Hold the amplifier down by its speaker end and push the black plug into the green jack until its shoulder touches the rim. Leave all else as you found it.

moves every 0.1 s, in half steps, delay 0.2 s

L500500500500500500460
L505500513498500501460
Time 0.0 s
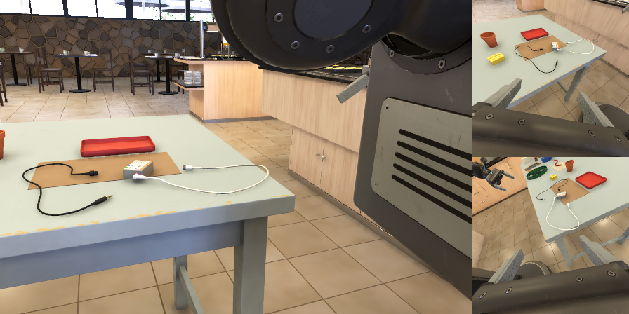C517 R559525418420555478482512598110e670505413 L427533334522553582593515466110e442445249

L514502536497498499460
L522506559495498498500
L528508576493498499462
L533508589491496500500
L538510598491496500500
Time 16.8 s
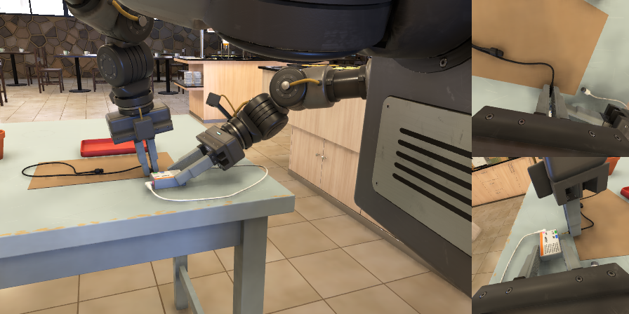C517 R474561408420547463458500591039e581511396 L462563418512598516589483541006e435470353

L500500500
L502500495
L503500492497500499500
L504500491
R500506500500502500500 L504500491
L504502491
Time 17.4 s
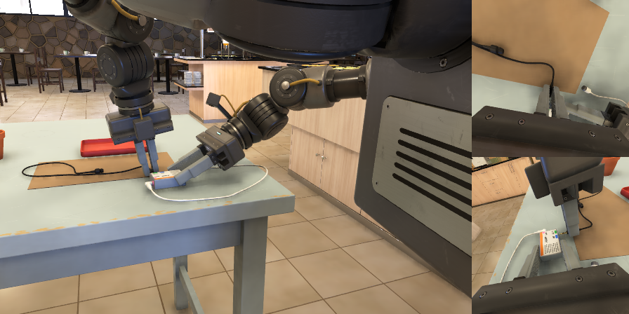C517 R474561408420547463458500591039e581511396 L462563416512598515589483541006e435470353

R499506503502502499500 L504500491
R498506505502504499500 L506500490
L506500490
R497508508 L506500490
R497508508503504501500 L504500491
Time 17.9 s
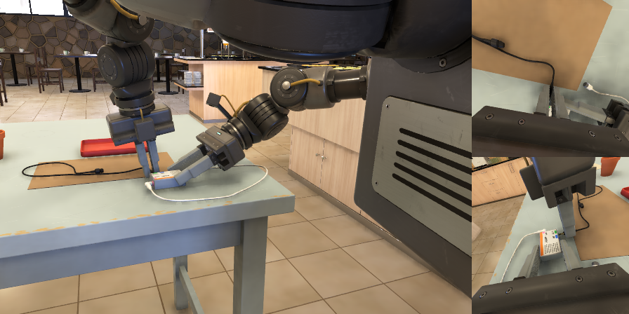C517 R474561408420546463458500591039e582512397 L463563415512598515589483541006e434470351

L505500488
R497508511502506499500 L507500487
R497508511504508498500 L509502486
R496508513 L509500486
R496508513503508501500 L506500490496500497500
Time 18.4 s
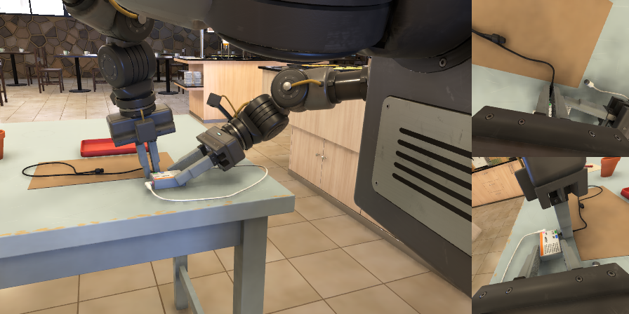C517 R474561407419546462458500591039e582512397 L464563413511598516589483541006e433470350

R496508513
hold
hold
R498508510502504499500 L503500496
R499508507502502499500 L501502502
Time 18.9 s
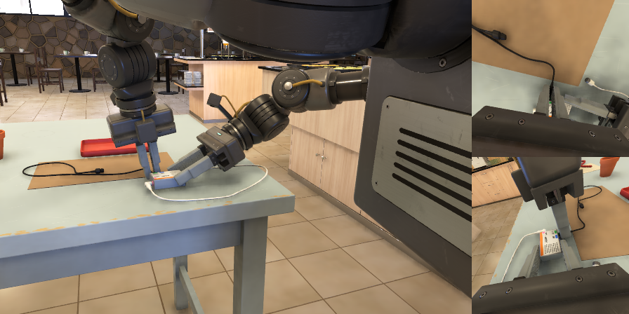C517 R474561407419546463459500591039e583513398 L464563412511598516589483542006e433470350

R500506504501500497500 L500500504499500498500
R502506504501498497500 L498500505
R501506502 L498500505
hold
L499500503501500502500
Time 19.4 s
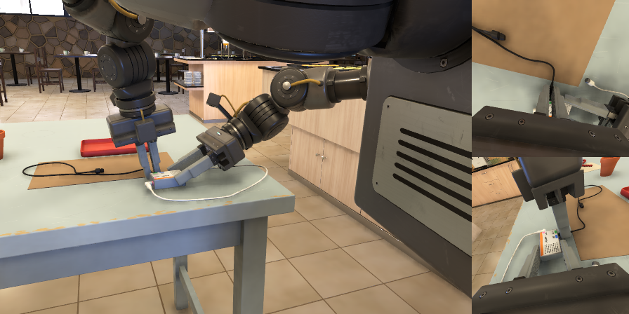C517 R474561408420546463458500591039e581512397 L464563413512598515589482542006e433471350

hold
hold
hold
R501506502502502499515 L500500500500500500510
hold
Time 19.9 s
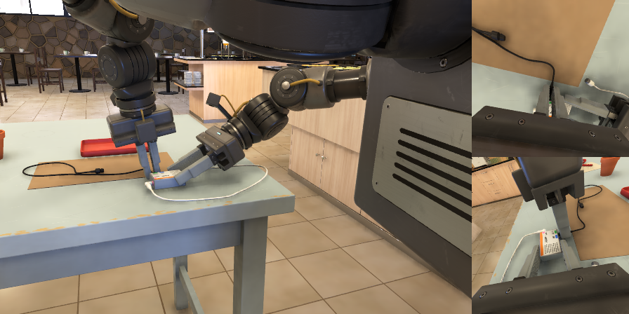C517 R474561408420547463458500591039e581511397 L464563413512598515589483542006e433470350

R501506502500500500500
R500500500
R500498500 L502498499
R508492503 L502494499
R518488509 L500490500
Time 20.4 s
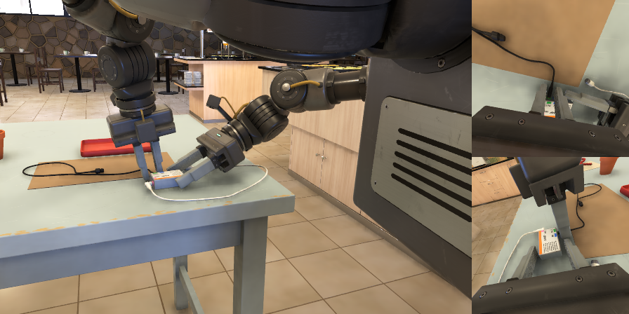C517 R474562408420547463458500591054e581512397 L464563413512598515589483542016e433470350

R530478514 L500484500
R537470515 L502478499500502500500
R544460520 L501476497502508499500e501482493
R550454521 L503476496504516498540
R550450521 L506478495505532497540
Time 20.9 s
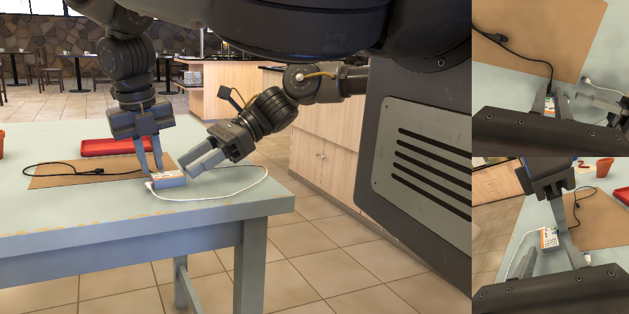C517 R480557411420547464459500591054e589512402 L464560413512598515590482541016e433469350

R546450519 L508478494510546497540
R540454515 L510482493513554495528
R534460514 L510482493515556494500e483510475
R529466512 L511486492516556496500e483512477
R523472510 L512488489518556495500
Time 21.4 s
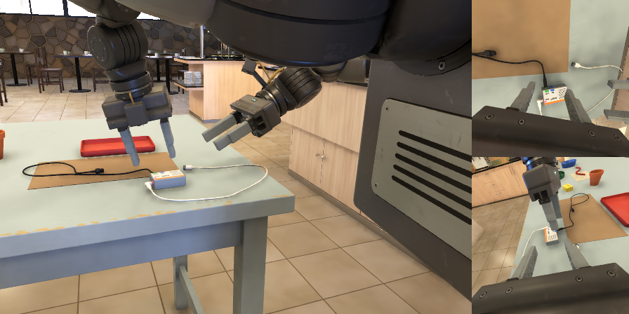C517 R492545416420547464459500591054e603508411 L466554411521596517597478505058e431466345

R514484506 L512490489519556497500
L512492489521556496500
L513496491523554497500
L513498491523554497500
L513500491523554497500
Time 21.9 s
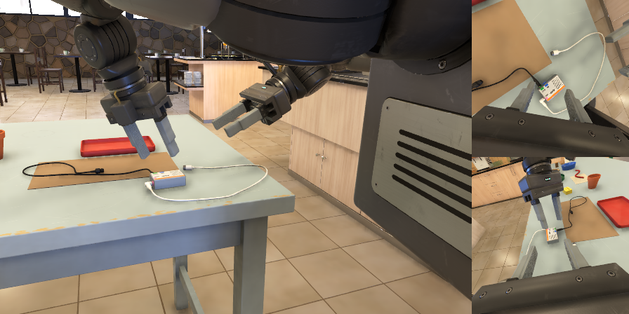C517 R496540418420547463458500591054e608505413 L469551409533592520586479454058e427468339

L511502492526554498500
L509504495528550497500
L505504497526546498500
L504504498520534499500
L502502499513522500500e494516492
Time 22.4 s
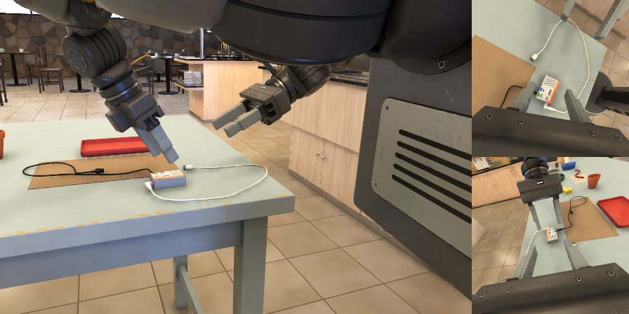C517 R496540418420547463458500591054e608505413 L472552407543587522558491419058e425471334

L502500499506512499500
hold
L500500500500500500500
hold
hold
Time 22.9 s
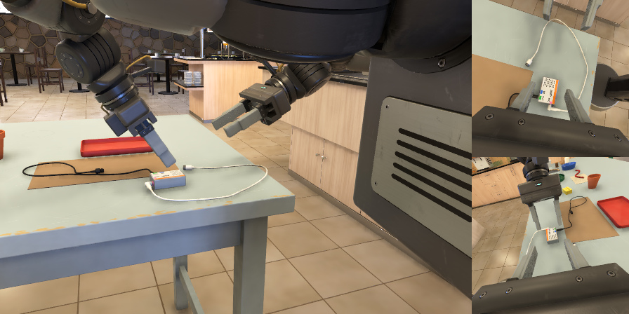C517 R496540418420547463458500591054e608505413 L472552407548585522542500409058e423474333

L508516503
L514534506
L514542506
L513538507
L511530503
L508522503
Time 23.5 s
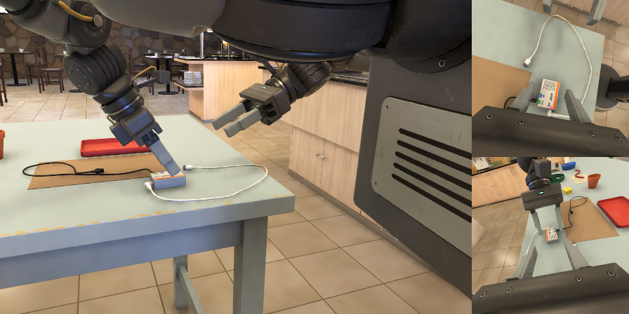C517 R496540418420547463458500591054e608505413 L474558408548585522542500409058e424476335

hold
hold
hold
L502500499500500500460
L502500499500500500460
L500500500500500500460
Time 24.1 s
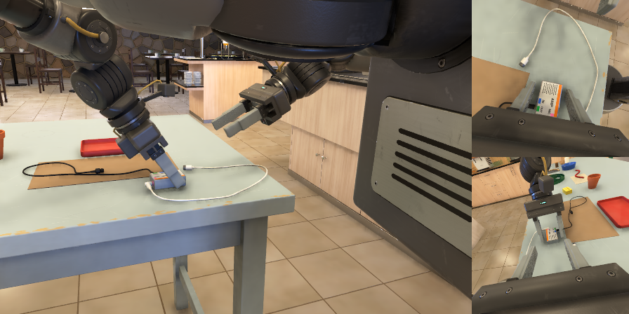C517 R496540418420547463458500591054e608505413 L476563409548585522542500409058e425479337

L500500500500500500460
L500500500500500500460
L500500500500500500490
L500500500500500500490
L500500500500500500490
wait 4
L497492504498490501500
L492484506497480504500
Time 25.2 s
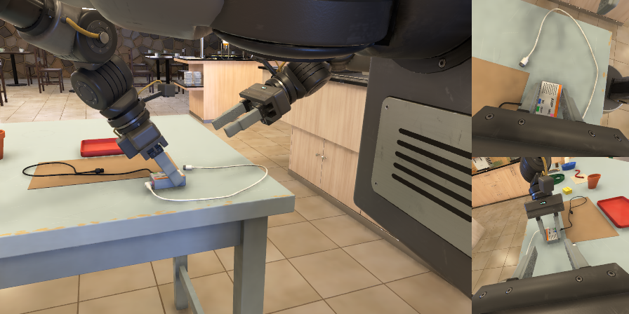C517 R496540418420547463458500591054e608505413 L476563409548585522542500409039e425479337

L486480512497472504500
L482482514497466504500
L478486518497462504500
L474490520497462504500e501488497
L472492524499462503500
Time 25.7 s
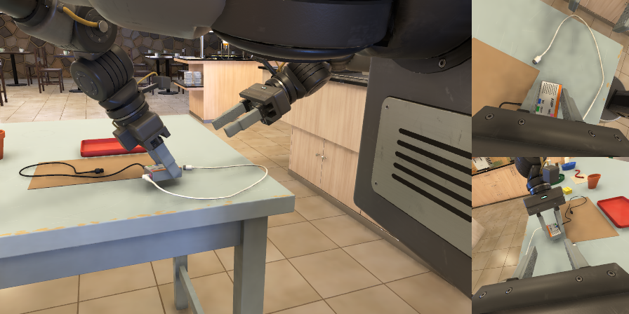C517 R496540418420547463458500591054e608505413 L472559411540586530561499421039e424478335

L470494525501462502500
L467498524501462502500
L469502523503462501500
L471504522503464501500
L473506521504464500500
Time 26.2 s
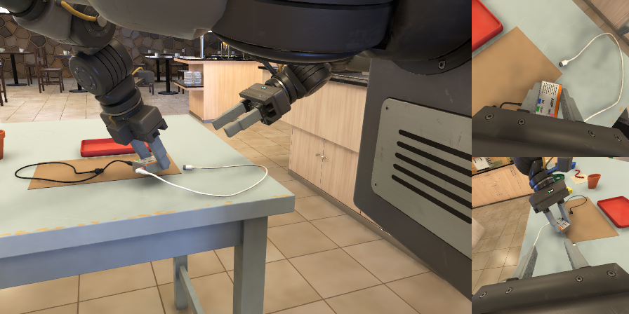C517 R496540418420547463458500591054e608505413 L465558417528587540582500443039e424477334

L476510519504462498500
L479512516505464497500
L486514512505474497500
L491516505504484500500
L495510503503492501500
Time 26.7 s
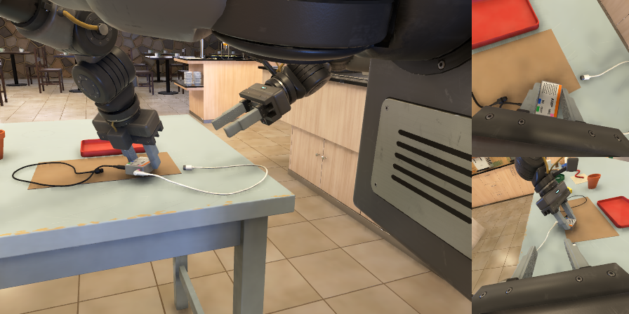C517 R496540418420547463458500591054e608505413 L458561422513585551597500476039e424479335

hold
hold
hold
hold
hold
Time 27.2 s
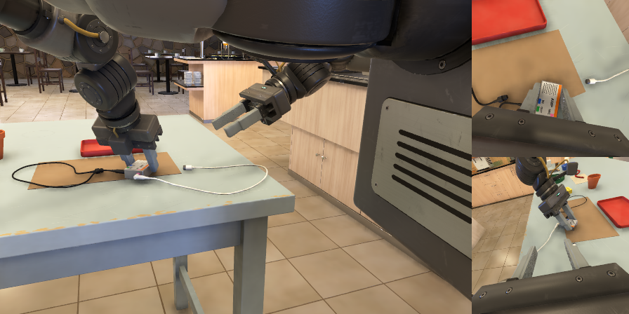C517 R496540418420547463458500591054e608505413 L457562423510585552598500481039e424481335

hold
hold
hold
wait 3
L502500499500500500517
hold
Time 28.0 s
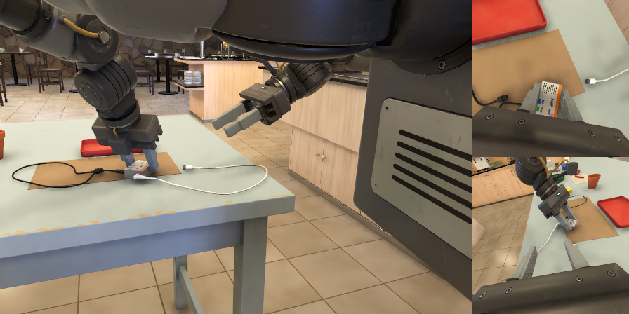C517 R496540418420547463458500591054e608505413 L457562423510585552598500481039e424481335

hold
hold
L500500500
L498492496
L497478490
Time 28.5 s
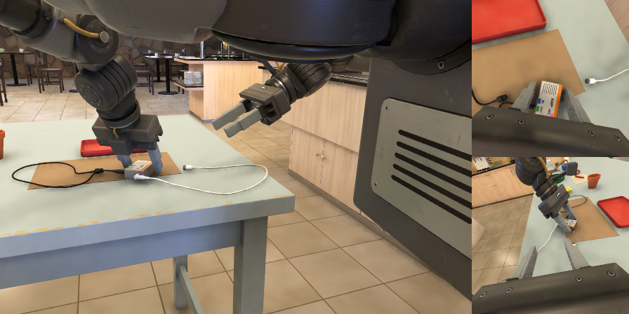C517 R496540418420547463458500591054e608505413 L457562423510585552598500481056e424481335

L498460483
L497444477500500500510
L496436475e494466471
L495434478
L498442483
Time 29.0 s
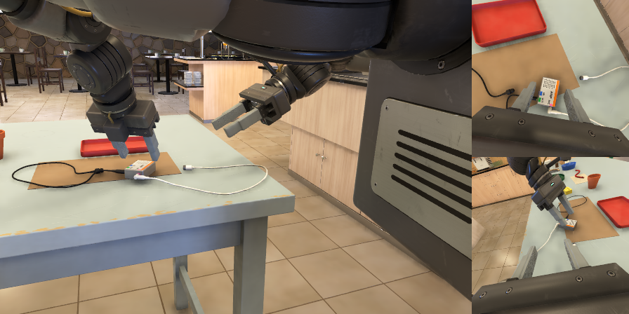C517 R496540418420547463458500591054e608505413 L457555419510585552598500481056e422478331

L498450488
L498468492
L498486496
hold
hold
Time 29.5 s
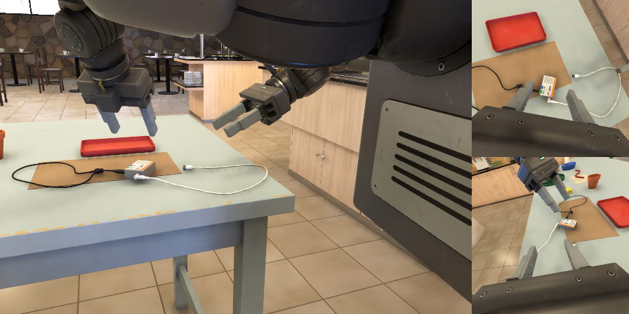C517 R496540418420547463458500591054e608505413 L456541415510584553598500481066e421472325

hold
hold
hold
hold
hold
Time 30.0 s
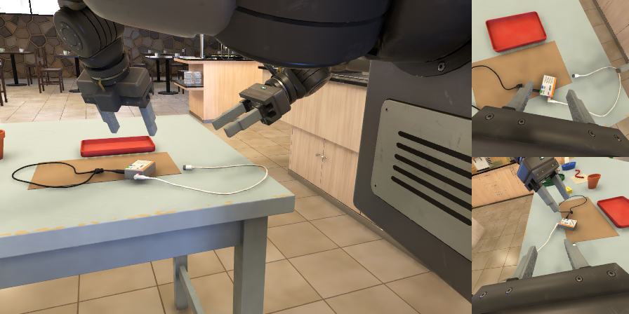C517 R496540418420547463458500591054e608505413 L456542415510585552598500481066e421472325

hold
hold
hold
hold
hold
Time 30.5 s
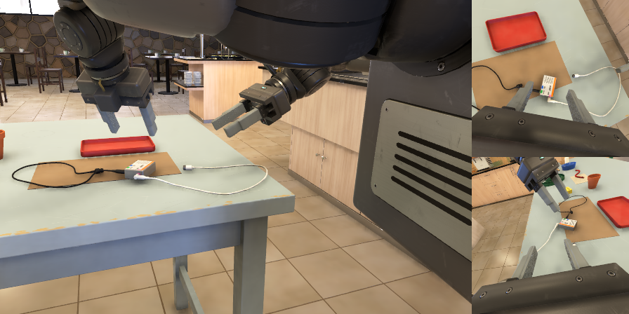C517 R496540418420547463458500591054e608505413 L456542415510585552598500481066e421472325

done
